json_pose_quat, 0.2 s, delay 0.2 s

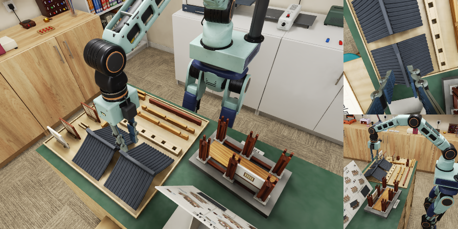R 659 28 182, 5 0 -100, -100 3 -5, 30. Base. Camera 877 382 691, -54 -43 -72, -58 81 -6
{"arm": {"position": [0.659, 0.028, 0.182], "rotation": [0.019, -0.695, 0.719, -0.016], "gripper": 0.030}, "base": [0.000, 0.000, 0.000]}

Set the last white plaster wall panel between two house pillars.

{"arm": {"position": [0.698, -0.065, 0.164], "rotation": [0.026, -0.704, 0.710, -0.025]}}
